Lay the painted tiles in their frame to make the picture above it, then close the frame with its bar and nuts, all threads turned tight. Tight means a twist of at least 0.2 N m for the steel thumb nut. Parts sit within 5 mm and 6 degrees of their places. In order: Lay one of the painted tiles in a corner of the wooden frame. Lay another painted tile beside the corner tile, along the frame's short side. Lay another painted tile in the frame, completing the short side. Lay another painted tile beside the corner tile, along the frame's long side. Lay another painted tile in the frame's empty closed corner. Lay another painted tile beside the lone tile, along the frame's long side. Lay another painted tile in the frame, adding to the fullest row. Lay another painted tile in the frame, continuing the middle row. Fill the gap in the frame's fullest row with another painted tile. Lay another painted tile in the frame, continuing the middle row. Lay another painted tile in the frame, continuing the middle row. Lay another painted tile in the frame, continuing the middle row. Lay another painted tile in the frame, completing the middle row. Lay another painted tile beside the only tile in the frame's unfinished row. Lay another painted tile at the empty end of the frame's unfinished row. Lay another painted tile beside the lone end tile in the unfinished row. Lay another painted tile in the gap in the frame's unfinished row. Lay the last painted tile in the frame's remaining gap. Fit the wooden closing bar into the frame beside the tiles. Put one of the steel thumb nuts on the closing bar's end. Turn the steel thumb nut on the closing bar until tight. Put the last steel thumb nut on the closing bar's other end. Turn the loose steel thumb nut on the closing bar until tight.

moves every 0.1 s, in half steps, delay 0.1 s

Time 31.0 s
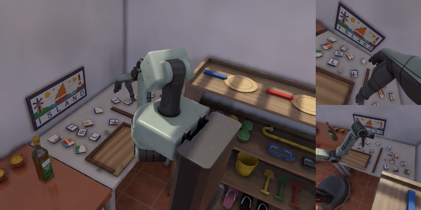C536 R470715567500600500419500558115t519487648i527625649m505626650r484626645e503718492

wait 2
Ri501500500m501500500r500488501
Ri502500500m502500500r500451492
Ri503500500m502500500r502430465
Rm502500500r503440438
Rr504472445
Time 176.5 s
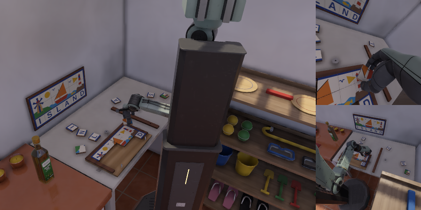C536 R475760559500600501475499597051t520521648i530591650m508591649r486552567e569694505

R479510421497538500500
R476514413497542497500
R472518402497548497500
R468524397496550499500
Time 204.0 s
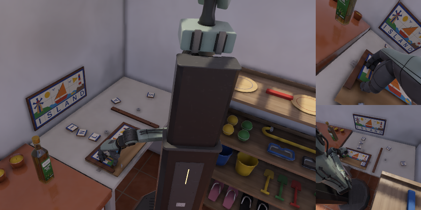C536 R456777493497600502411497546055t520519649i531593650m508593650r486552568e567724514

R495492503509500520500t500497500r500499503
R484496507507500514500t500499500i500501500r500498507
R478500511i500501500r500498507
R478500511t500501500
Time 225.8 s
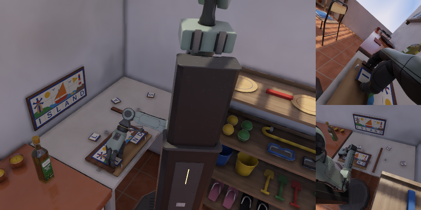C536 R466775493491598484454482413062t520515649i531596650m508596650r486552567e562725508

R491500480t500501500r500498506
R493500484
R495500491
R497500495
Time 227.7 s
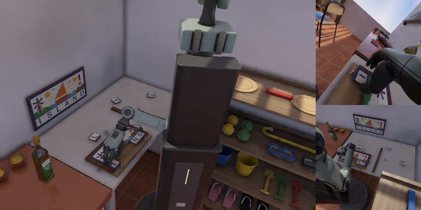C536 R463769491491599486451483415066t520514649i531599650m508599650r486548579e562725508

R483480574515538489500
R479492594515546489500
R482498607512550489500
R484498614508552491500
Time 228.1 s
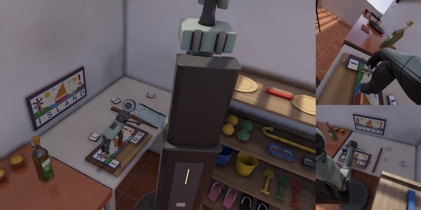C536 R460766509497600497426496432067t520513649i531599650m508599650r486548579e561725508

R489500618504552495500
R493502619503552500500
R499500618503552500500
R503500619503550500500
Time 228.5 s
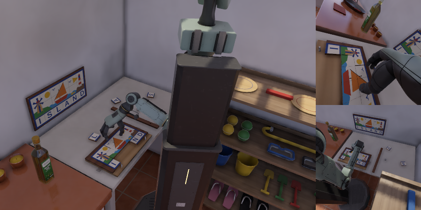C536 R458766535500600499406500466067t520513649i531599650m508599650r486548579e558725509

R506500619503548500500
R509500618503548500500
R514502618503548500500
R517502618503548500500
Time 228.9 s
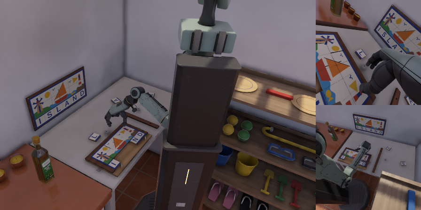C536 R459766561500600499400500503067t520513649i531599650m508599650r486548579e554725511

R523500617503546500500
R526500617503546500500
R530500615503546500500
R533500615503546500500
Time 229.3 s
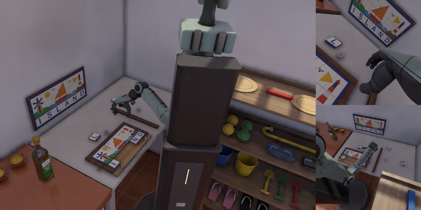C536 R464766587500600499407500538067t520513649i531599650m508599650r486548579e550725516

R537502613503546500500
R541500611501546498500
R543500608501546498500
R546500608503546500500
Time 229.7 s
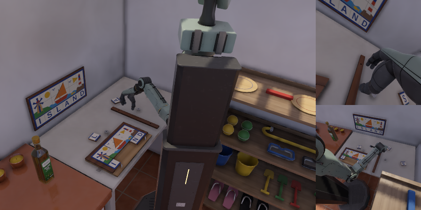C536 R473766611500600499426501568067t520513649i531599650m508599650r486548579e546724524

R552500607503546500500
R555500607501546498500
R559500605501546498500
R561500602504548498500
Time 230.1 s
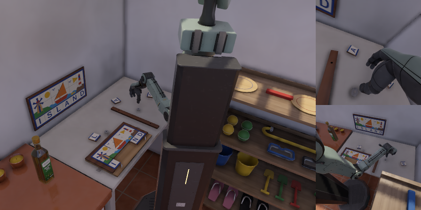C536 R484766635499600499454501589067t520513649i531599650m508599650r486548579e543721534

R564504599504548498500
R566510596501546498500
R569516593501546498500
R565520585501544498500
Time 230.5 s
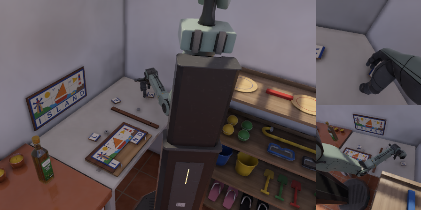C536 R499767657499600499488501599067t520513649i531599650m508599650r486548579e540717547

R554522567501534498500
R543520548501526498500
R527516527503516500500
R513512513503508500500
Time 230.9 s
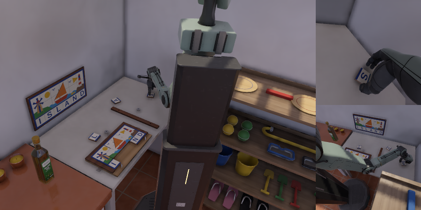C536 R510771670499600499513501599067t520513649i531599650m508599650r486548579e539711558

hold
hold
hold
hold
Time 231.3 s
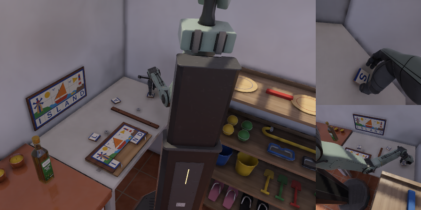C536 R510773671500600500515500599067t520513649i531599650m508599650r486548579e539711559

hold
R500514500
R500526500500500497500
R502530501
R502528501500498500500t500502500i500498500m500498500
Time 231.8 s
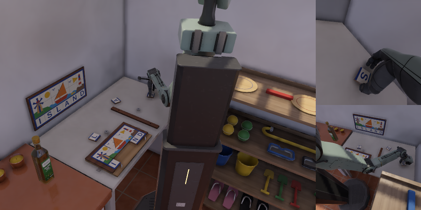C536 R510776671500600500515500599067t520513649i531599650m508599650r486548579e539710559

R500522500t500505500i500495500m500495500
R500514500m500495500
R500508500t500504500i500495500m500495500
R500502500t500504500i500495500m500495500
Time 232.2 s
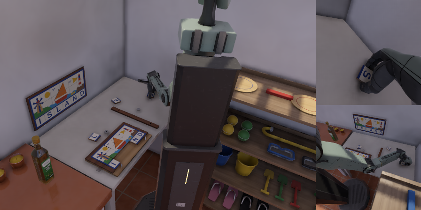C536 R511781671500600500514500599059t520517649i531595650m508595650r486548579e538710560

Ri500495500m500495500
Rt500504500i500495500m500495500
Rt500502500i500499500m500499500
Rt500508499i500498499m500498499r500501498
Rt501513498i499496499m500496498r500500496
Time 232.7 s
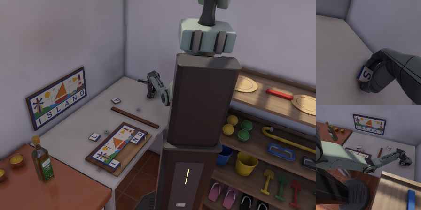C536 R511781671500600500514500599053t520518649i531590650m508590650r486548579e538710560

Rt501514498i499495499m500495498
Rt501514498i499493499m500493498r500500497
Rr500500497
R500500500r500501497
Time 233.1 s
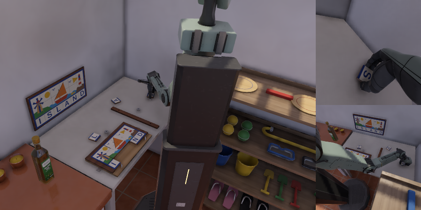C536 R511781671500600500514500599051t520520649i531591650m508590649r486548575e538710560

R500490500m499493499r500501497
R500476500r500501497
R498458496500498500500
R497448487500494500500r500501497
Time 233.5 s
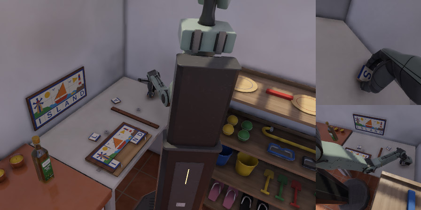C536 R511777671500600500514500599051t520520649i530590650m508590650r486549571e539710560

R493448471500486500500
R488456449500476500500
R483472424498462499500t500513498r500502498
R479486403498452499500
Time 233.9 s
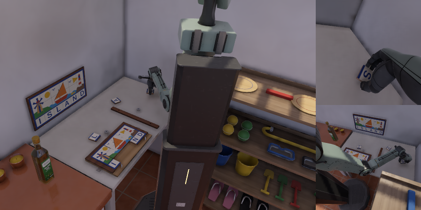C536 R508767662500600501499499600051t520520649i530590650m508590650r486550569e541714553

R476496390499448502500
R475500386499444502500
R475502386497444500500
R473502385497444500500
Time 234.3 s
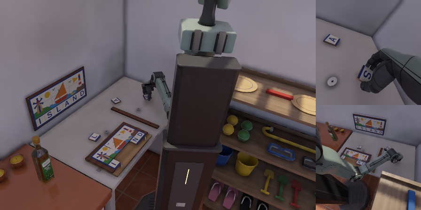C536 R503766638501600501460499592051t520520649i530590650m508590650r486552567e547722534

R473502385497444500500
R474502383497442500500
R473502385497442500500
R475502386496444502500
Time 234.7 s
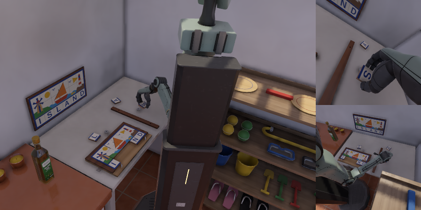C536 R498766613501600501425500567051t519520649i530590650m508590650r486552567e553725519

R475502386496444502500
R473502385497444500500
R473502385497444500500
R473502385497442500500
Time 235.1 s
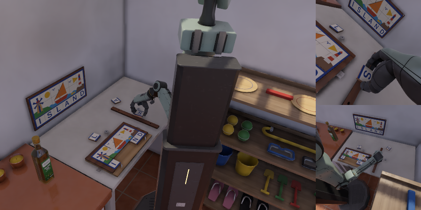C536 R492766587501600501405501530051t519520649i530590650m508590650r486552567e557725507

R473502385497442500500
R473502385497444500500
R473502385497444500500
R474502383494444501500
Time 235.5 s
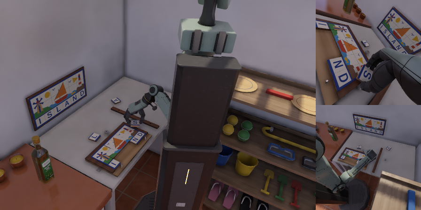C536 R486766562501600502401501487051t519520649i530590650m508590650r486552567e562724501

R473500385494444501500
R473502385497442500500
R473506385497442500500
R473510385497444500500
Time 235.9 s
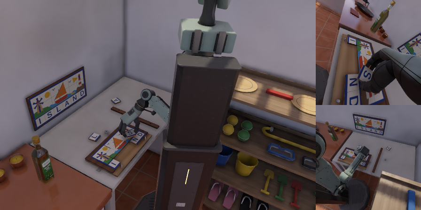C536 R480766537501600502416502446051t519520649i530590650m508590650r486552567e566724501

R475516389497446500500
R477522396494450501500
R480522414494460501500
R485520436497470500500
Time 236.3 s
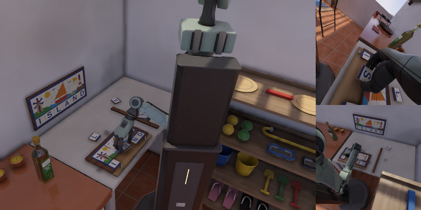C536 R475770513501600501443501418051t519520649i530590650m508590650r486552567e565724505

R490518461497482500500
R494512482497490500500
R497506495
hold
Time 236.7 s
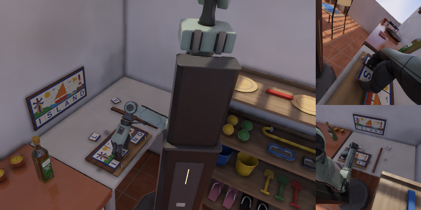C536 R473773506501600500454501411051t519520649i530590650m508590650r486552567e563725507

hold
hold
hold
R501510498499500502500
R503520497500498503500
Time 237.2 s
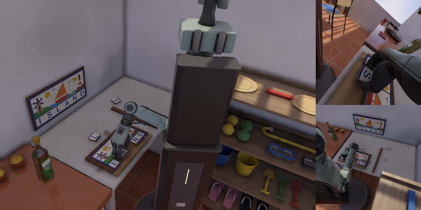C536 R473773506501600500454500411051t519520649i530590650m508590650r486552567e563725507

R500520500
R499516502t500510499i500495500m500495499
R496512502t500503500i500498500m500498500
R496506502t500499500i500501500m500501500
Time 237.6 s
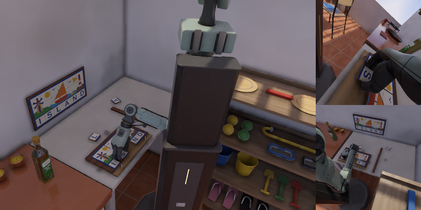C536 R473777506500600500454500411051t519520649i530590650m508590650r486552567e564725507

hold
R502500501499500502500i500501500m500501500
R503494503489500507500t500499500i500501500m500501500
R502490504478500511500t500497500i500503500m500503500
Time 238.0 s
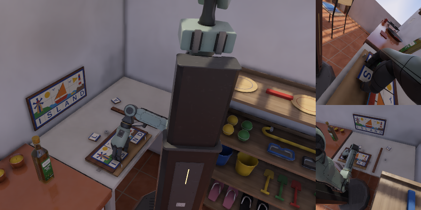C536 R473778506499600500454499411054t520518649i531592650m508592650r486552567e563725507

R500490500475500511500t500496500i500504500m500504500
R497492495480500509500t500497500m500504500r500499502
R491496485488500505500t500499500r500498505
R489498478495500503500
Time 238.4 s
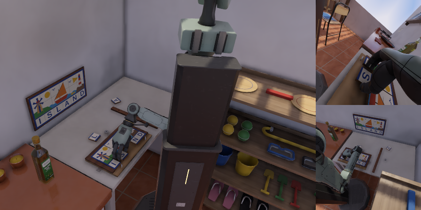C536 R473776505491598483455481413062t519515649i531596650m508596650r486552567e564725506

R489498478t500501500
R493500484
R495500491
R497500495
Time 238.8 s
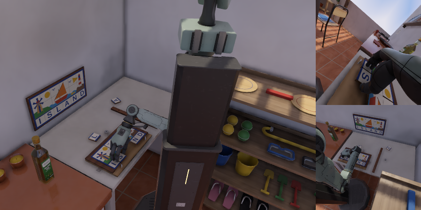C536 R470775501490598481456479413063t519514649i531596650m508597650r486550572e564725506

R498500496
hold
hold
Rt500502500
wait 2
R502500504
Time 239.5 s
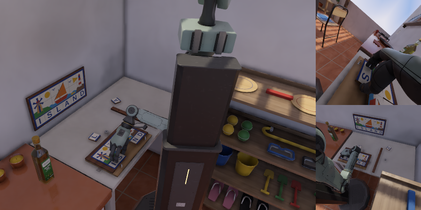C536 R470775500490598481455479413063t519514649i531596650m508597650r486550572e564725506

R505498509t501501500i500502500m500502500r500499502
R505492507t500499500i500503500m500503500r500499505
R500484503t500498500m500502500r500499506
R499476504504502498500r500499505
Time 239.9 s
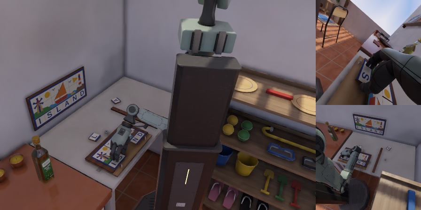C536 R471774501490598481455479413065t520515649i531598650m508599650r486549575e564725506

R497470510508504496500
R493468528511512493500
R489470551513520490500r500500501
R485480575515530489500
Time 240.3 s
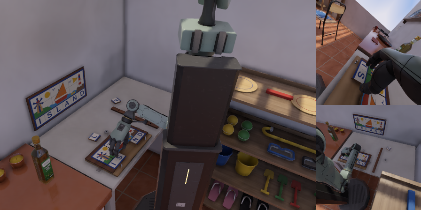C536 R470768506493599488449486415066t519514649i531599650m508599650r486548579e563725507

R481492596516538487500
R478498609512544489500
R479498614508546494500
R480500616505546497500
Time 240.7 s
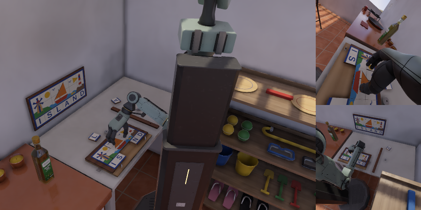C536 R465766528499600498425498434066t519513649i531599650m508599650r486548580e558725509

R480500618504546498500
R480502618503546500500
R478502619503546500500
R478500619503546500500
